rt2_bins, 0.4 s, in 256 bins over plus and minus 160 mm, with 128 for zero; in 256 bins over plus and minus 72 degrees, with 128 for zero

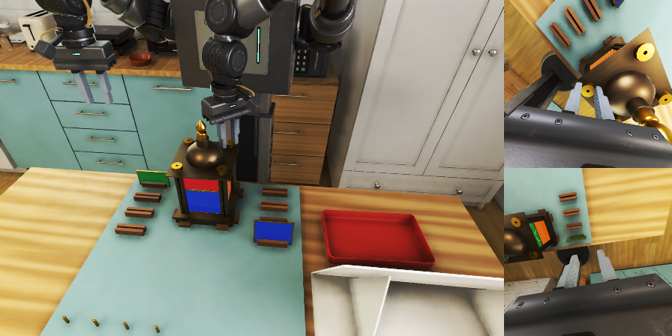R 456 -236 307, 0 0 -100, 17 -99 0, 34. L 402 51 194, 0 0 -100, 71 -71 0, 23. Base. Camera 1005 224 610, -77 -14 -63, -19 98 1

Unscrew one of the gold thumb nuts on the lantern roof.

0 128 128 128 128 128 128 176 128 128 128 128 128 212 220 128 128 128
